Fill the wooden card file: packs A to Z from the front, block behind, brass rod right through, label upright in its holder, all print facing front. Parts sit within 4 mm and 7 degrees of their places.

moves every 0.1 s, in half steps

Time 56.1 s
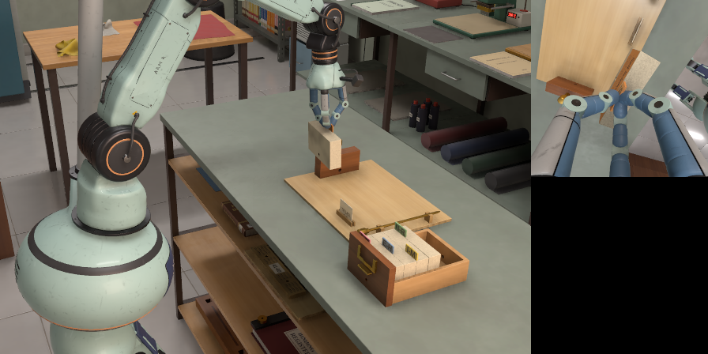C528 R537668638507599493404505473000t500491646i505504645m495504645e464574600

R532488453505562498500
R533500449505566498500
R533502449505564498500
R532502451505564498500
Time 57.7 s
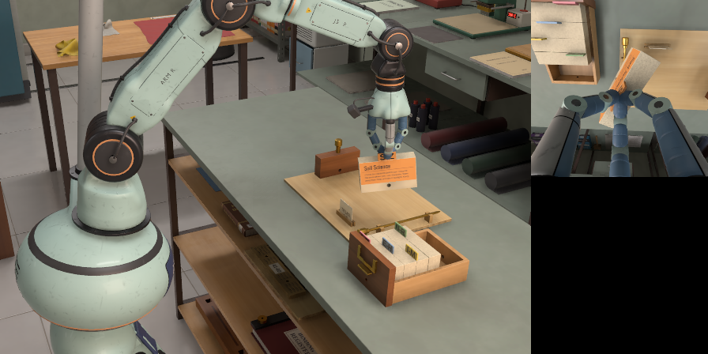C528 R566668595504600499515500599000t500491646i505504645m495504645e481582586

R533502449504566500500
R533502449505564498500
R532502451505564498500
R531502450505564498500
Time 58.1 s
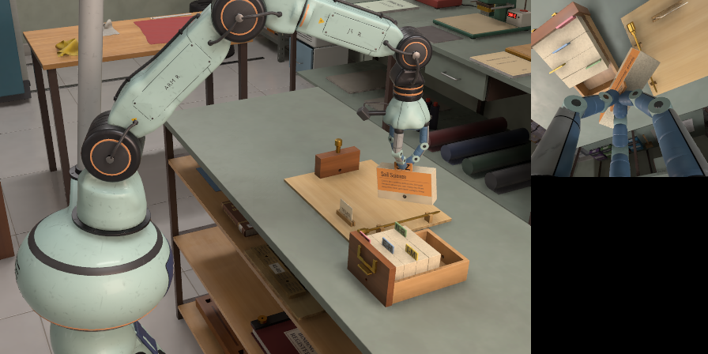C528 R573669584504600500560497580000t500491646i505504645m495504645e486587581

R533502449504564500500
R538510442504560500500
R539516441504550500500
R533518449503530499500
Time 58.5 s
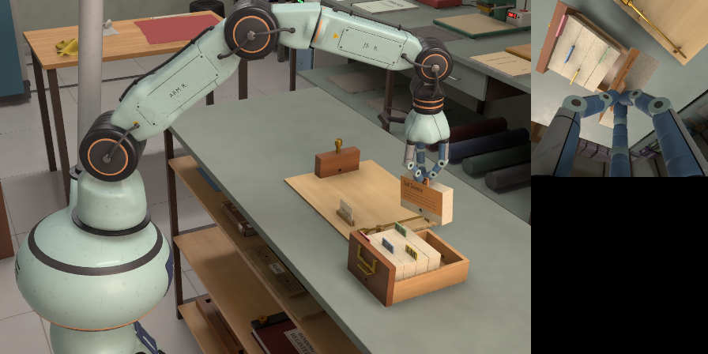C528 R581671572504600502589495546000t500491646i505504645m495504645e493594576

R522516464501512498500
R511510481
hold
hold
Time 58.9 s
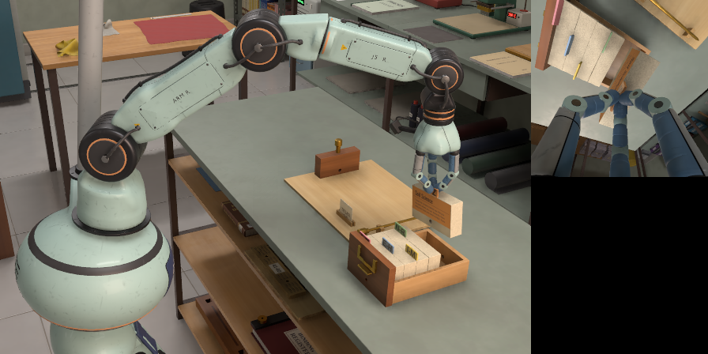C528 R584674567505600502591495541000t500491646i505504645m495504645e496598573

R499502502500500500500
R500514500498504504500
R500530500497508507500
R502544501497506507500
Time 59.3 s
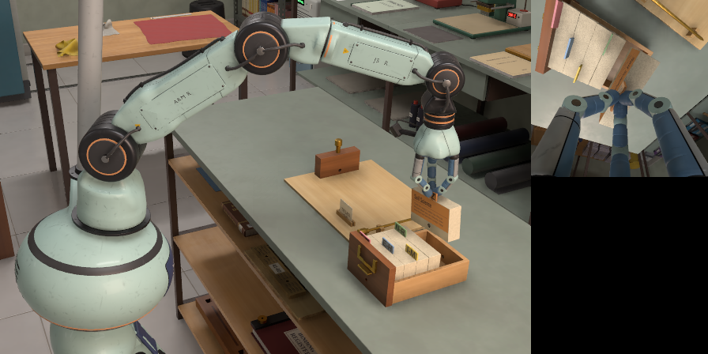C528 R584677567502600501592498538000t500491646i505504645m495504645e498600573

R500548500
R498542499
R498530499
R497522501
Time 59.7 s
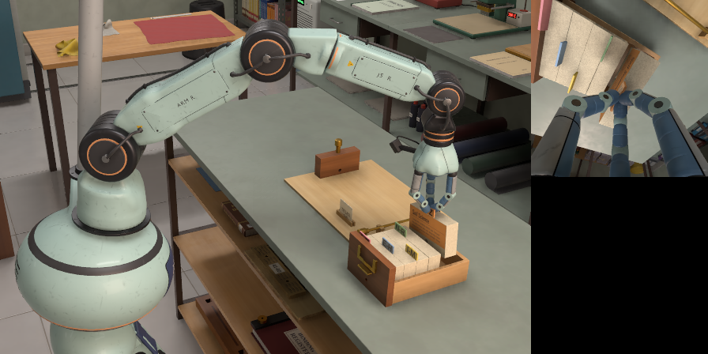C528 R584686567501600500593499538000t500491646i505504645m495504645e500603573

R497516503
R496514505
R496514505
R499514502
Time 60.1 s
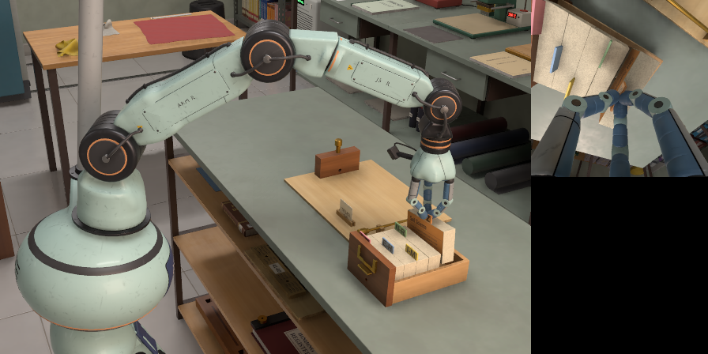C528 R583690567501600500593499538000t500491646i505504645m495504645e500603574

R502516496501500503500
R501520492507500505500
R503524488510500507500
R503526488510500507500
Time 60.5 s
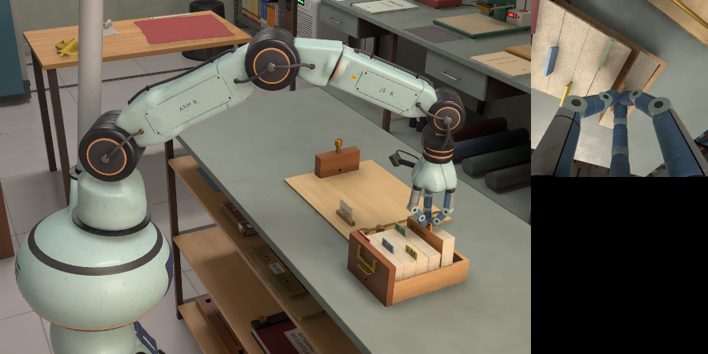C528 R584695566497600504593501538000t500491646i505504645m495504645e502608572

R502522490509500504500
R499516493506500502500
R496510494
R495508496
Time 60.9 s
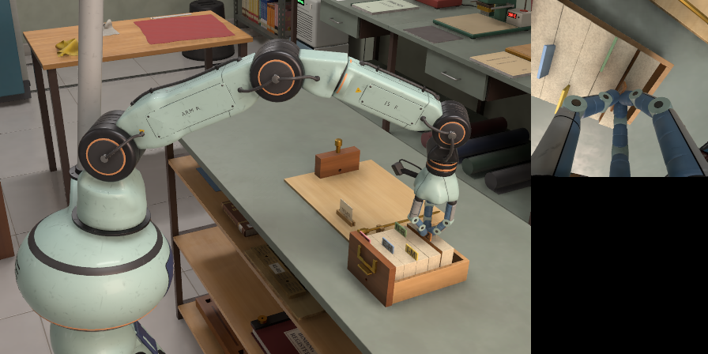C528 R583699565495600508593502538000t500491646i505504645m495504645e504612570

R496508498
hold
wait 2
Rt500513493i484490489m516490489
Rt500501500i499500500m501500500
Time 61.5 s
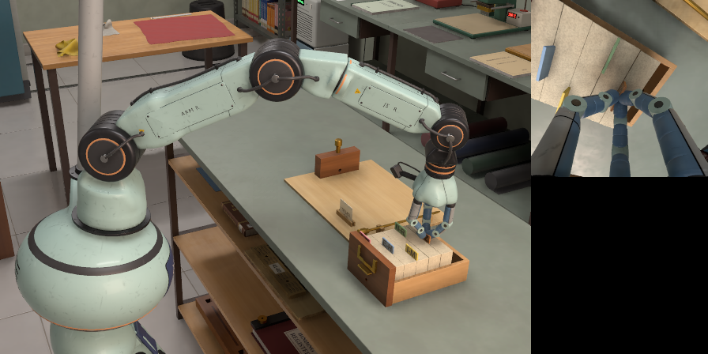C528 R583700564495600508593501538000t500491646i505504645m495504646e504611570

R500498500t500498500i502501500m498501500
Rt500496499i503502499m497502499
Rt500494499i505503499m494503499
Rt500494500i506502500m494502500
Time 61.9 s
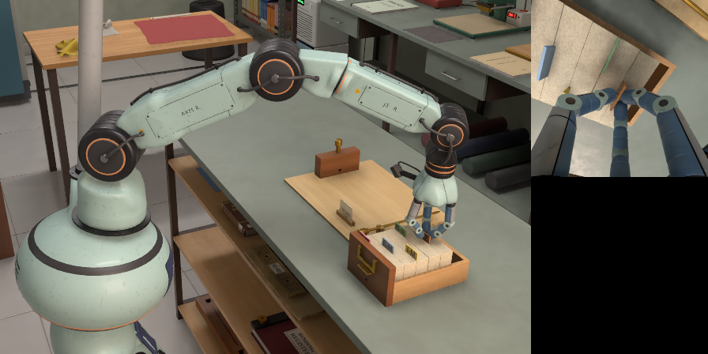C528 R583700564495600508593501538009t500485646i509507645m491507645e504611570

Rt500497501i505502501m494502501
R500494500
R500476500i502501501
R498456506500498500500t500493500i508504500m492504500
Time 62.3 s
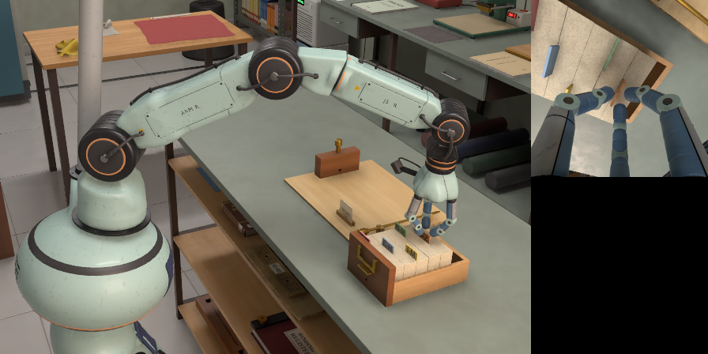C528 R583696564495600508593501538017t500483647i514508646m486509646e504610570

R491444525500488496500i508504500
R485444550500474491500i506503500
R476466575498462488500
R471490592498454484500
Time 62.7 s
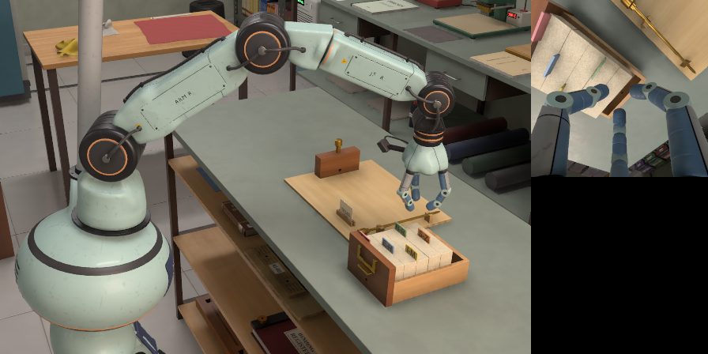C528 R579687577501600507582495557031t500476646i520512646m479512646e497600575

R470498598496450483500
R470498598496448483500
R470500598498450484500
R468500597498450484500
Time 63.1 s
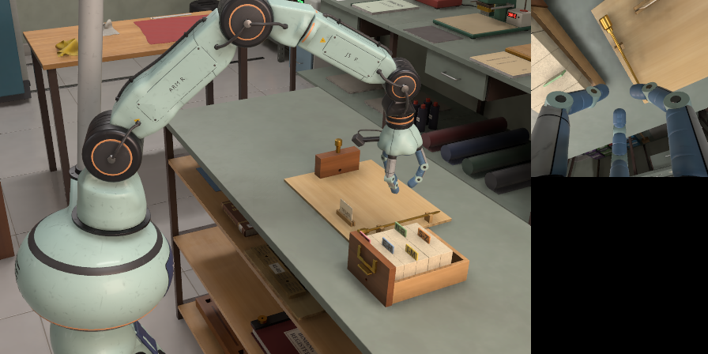C528 R573687599511599507553488584032t500476646i520512646m479512646e489590585

R468498597497450486500
R471498596497450486500
R471500596499450487500
R469500596498450488500
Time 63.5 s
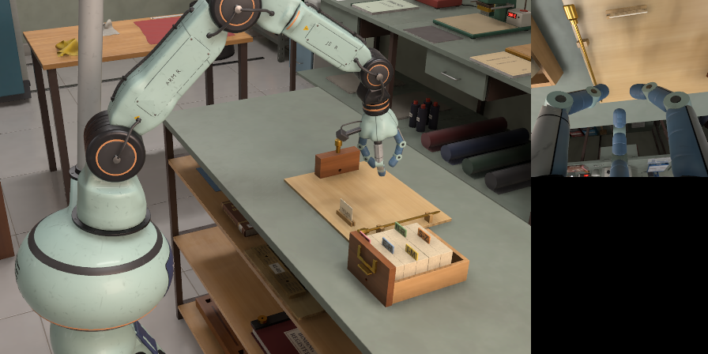C528 R566687620519598511516486598032t500476646i520512646m479512646e482585592

R470498598497450488500
R470498598497450488500
R469500596497450488500
R468500597497450488500
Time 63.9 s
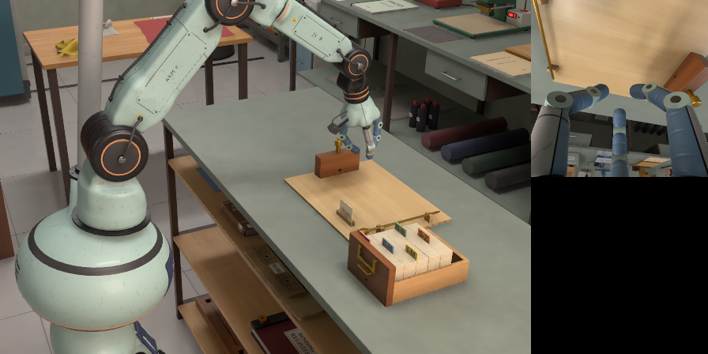C528 R560687641523596516477490597032t500476646i520512646m479512646e478583599

R471500596496450489500
R471500596495450491500
R470500598496450489500
R472504595496454489500
